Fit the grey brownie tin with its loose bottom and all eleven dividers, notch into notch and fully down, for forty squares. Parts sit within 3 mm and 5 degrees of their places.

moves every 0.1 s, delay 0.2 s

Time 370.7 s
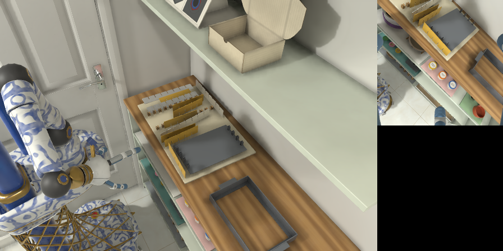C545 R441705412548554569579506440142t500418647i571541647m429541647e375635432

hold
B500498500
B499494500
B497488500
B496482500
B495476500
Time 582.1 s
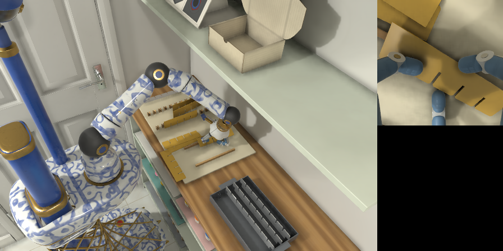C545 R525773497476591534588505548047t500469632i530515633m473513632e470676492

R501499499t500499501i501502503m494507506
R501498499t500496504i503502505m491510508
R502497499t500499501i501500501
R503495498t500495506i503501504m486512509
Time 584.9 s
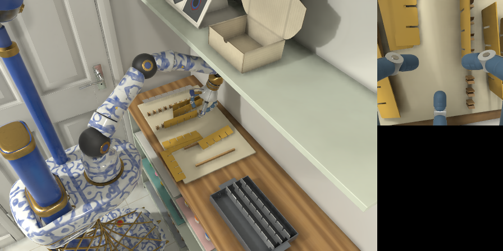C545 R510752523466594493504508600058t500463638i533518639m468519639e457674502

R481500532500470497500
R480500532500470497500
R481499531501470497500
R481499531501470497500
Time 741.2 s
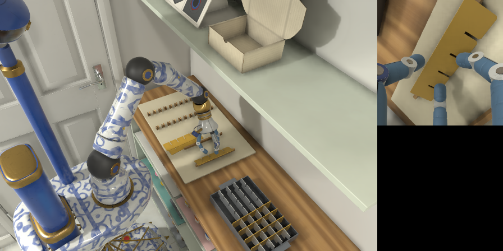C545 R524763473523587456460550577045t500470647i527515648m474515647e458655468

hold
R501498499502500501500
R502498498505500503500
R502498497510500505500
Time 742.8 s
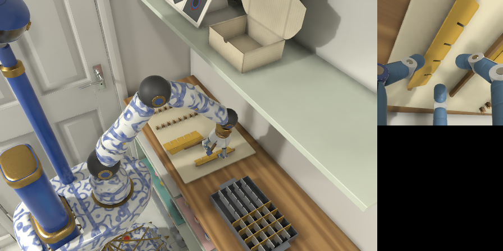C545 R526760469487596525456472585045t500470647i526516647m474515646e474649433

hold
hold
R498509501
R496517502500499500500
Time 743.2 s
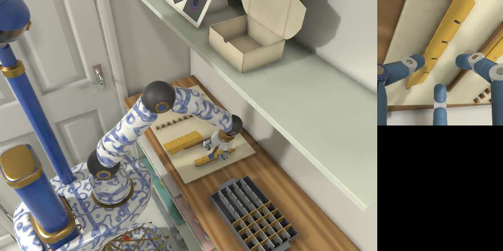C545 R526760469483593533457463582045t500470647i526515647m474515646e477650430

R497519502
R499516501
R499513500
R499509501
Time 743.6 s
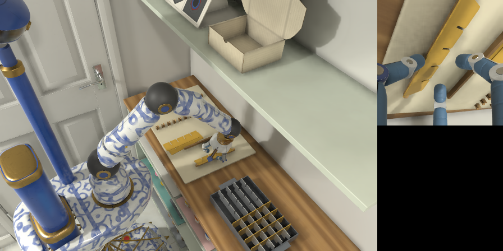C545 R525765470482593533456463582045t500470647i526515647m474515646e479652430

R498504503
R497501505t500501500i499499500
R497499505m501499500
R497497505498500499500t500503500i497498500m502499500
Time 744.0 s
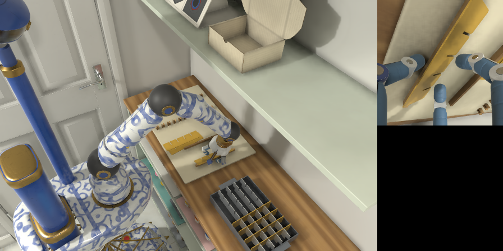C545 R525769470482593533456463582045t500470647i526515647m474515646e481654431

R498496504496500498500t500504499i496497498m504498499
R498496505494500497500t500508497i490494496m509495497
R497497505493500496500t500512496i486492494m513492495
R497497505492500496500t500509497i489494496m511494496
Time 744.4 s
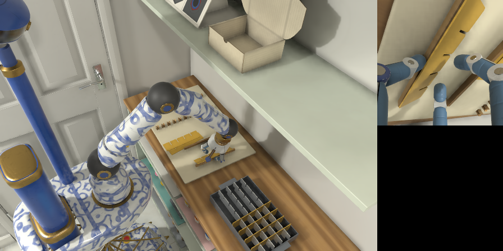C545 R524768472484594530456466583040t500472647i524514647m476514646e479653433

R497497505492500495500t500507498m507496497
R498497504491500495500t500504499i496498499m504498499
R497497504491500496500t500505498i495497498m505497498
R498496504492500496500t500503500i497498500m503498500
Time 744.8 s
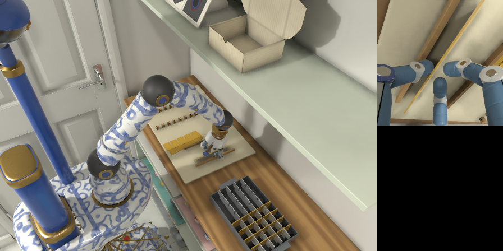C545 R523767474489597520454477586014t500483643i511506642m488507642e475650438

R498497503492500496500t500496504i506503505m495503505
R498497503493500496500t500496505i505503506m495503506
R498498503493500496500t500498503m497502504
R499499502494500497500t500501500i499500500m501500500
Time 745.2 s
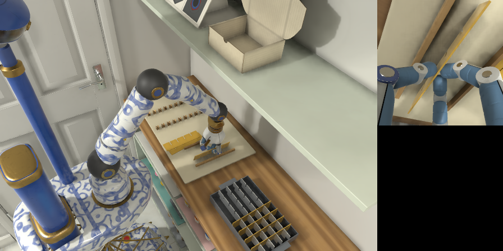C545 R522766475495600508453490588008t500486643i509505642m490506642e470649444

R499500501496500498500t500509496i489494494m511494494
R500500500t500502499i498499499m502499499
Rt500506498i493496497m507496497
Rt500509496i490494494m510494494
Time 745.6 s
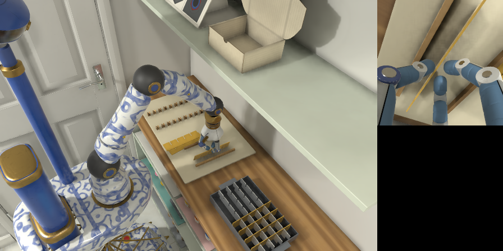C545 R522765476500600500453500588010t500485645i510506645m489507645e468649448

Rt500512494i486491491m514491491
hold
Rt500511494i487492491
Rm513493492
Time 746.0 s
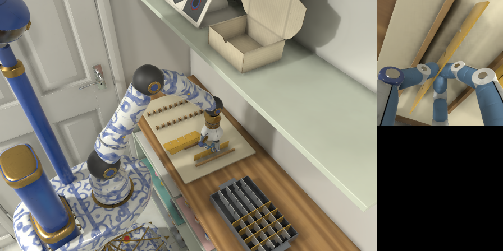C545 R522765476500600500453500588000t500490644i506504643m494504643e467649448

hold
hold
R500494500
R500486500
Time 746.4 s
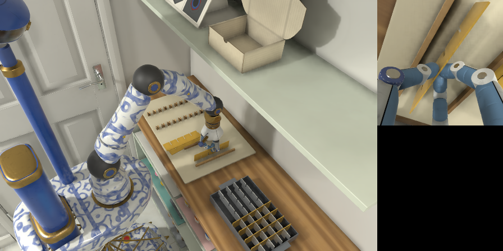C545 R522765476500600500453500588000t500490644i506503643m494503643e468649448

R500476500
R500469499
R503462493
R507460483
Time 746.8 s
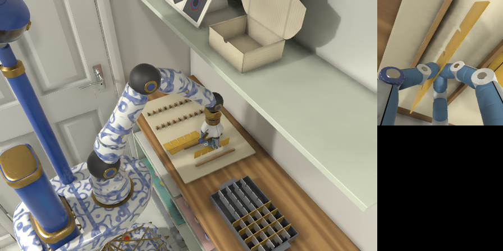C545 R522760476500600500453500588000t500490644i506503643m494503643e465647447

R514472465
R521487450500499500500
R525496441
R525499439500499500500
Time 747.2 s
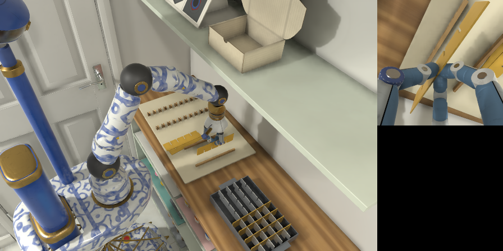C545 R526745466500600500453500588000t500490644i506503643m494503643e460642440

R525500439499499500500
R525500440499499500500e516506486
R525500440499499500500e517508486
R524500440
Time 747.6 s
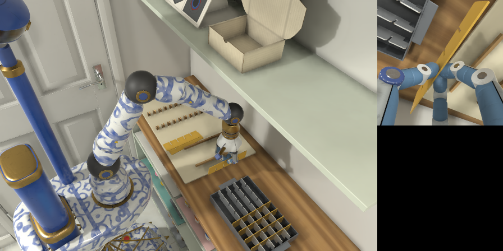C545 R536745441500600500452499587000t500490644i506503643m494503643e465642432

R523500443499499500500
R521501449
R517506460
R512511470
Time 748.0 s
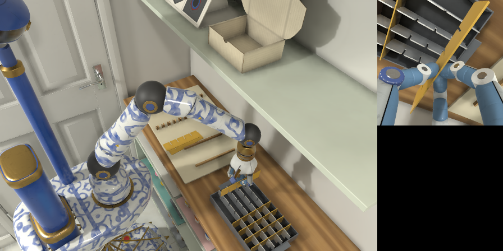C545 R546745417499600500450499587000t500490644i506503643m494503643e472646425

R507515483
R503514494
R500509500
hold
